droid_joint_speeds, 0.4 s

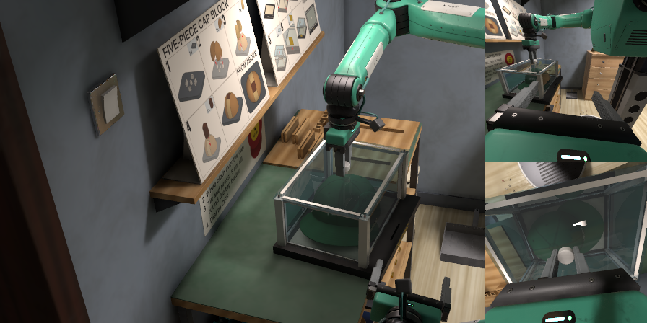R joints 90 29 -100 111 -93 81 -88, 503 -65 981, -1 0 -100, 17 98 0, 29. L joints 28 97 -75 118 -1 66 -145, 300 328 1014, -1 -100 -6, -99 1 -14, 110. Torso joints 695. Base. Camera 250 1222 1810, 32 -79 -52, -94 -32 -9

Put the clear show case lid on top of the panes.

[0.00, 0.00, 0.00, 0.00, 0.00, 0.00, 0.00, 0.54, 0.00, 0.00, 0.00, 0.00, 0.00, 0.00, 0.00, 0.00, 0.000, 0.000, 0.000, 0.000]
